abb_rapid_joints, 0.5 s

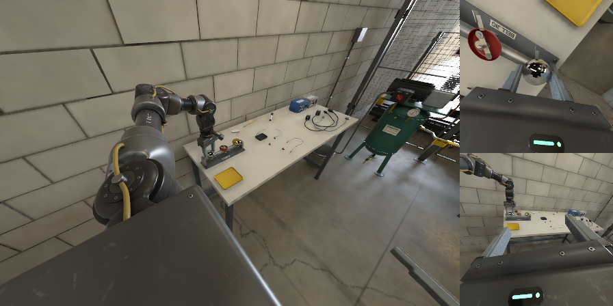R joints 89 54 -94 144 -1 -18 -116, 414 -43 406, 31 95 -7, 88 -26 40, 110. L joints 104 78 -127 77 -68 8 -164, 392 680 83, 0 0 -100, -96 -29 0, 54. Torso joints 777. Camera 99 69 661, 44 61 -66, 81 -58 0
T_ROB_R: MoveAbsJ [89.2,54.3,-93.8,143.8,-0.7,-17.9,-116.4], vmax, fine, tool0;
T_ROB_R: g_MoveTo 110.0;
T_ROB_L: MoveAbsJ [104.0,77.7,-126.6,76.7,-68.1,8.1,-163.6], vmax, fine, tool0;
T_ROB_L: g_MoveTo 53.9;
Set_torso [776.8];

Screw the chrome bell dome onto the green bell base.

T_ROB_L: MoveAbsJ [100.2,78.3,-120.9,76.5,-69.9,6.7,-118.1], vmax, fine, tool0;
T_ROB_L: g_MoveTo 68.9;
